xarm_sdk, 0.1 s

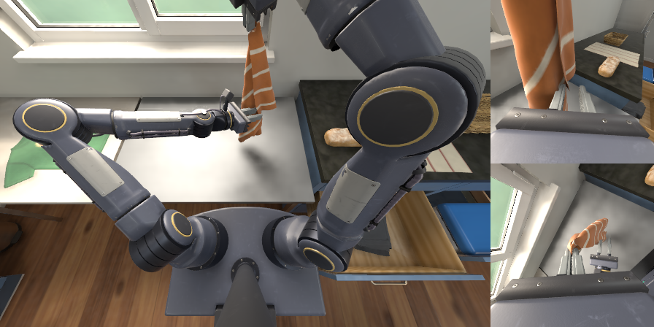R 518 -8 914, 50 0 -87, -71 -58 -41, 2. L 495 -41 640, 52 -79 -34, -84 -55 0, 26. Base. Head 0 62. Camera 37 1 1102, 47 0 -88, 0 -100 0
right.set_servo_cartesian([518.2, -8.2, 914.0, -154.7, -16.7, -58.5])
right.set_gripper_position(16)
left.set_servo_cartesian([495.3, -41.3, 639.8, 179.9, -70.3, -56.6])
left.set_gripper_position(201)
base.move(0.0, 0.0, 0.0)
head.move(0.0, 62.0)

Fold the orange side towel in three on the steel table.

right.set_gripper_position(39)
left.set_servo_cartesian([495.6, -43.8, 639.2, 180.1, -69.9, -56.9])
base.move(0.1, 0.1, 0.0)
head.move(-0.1, 62.0)
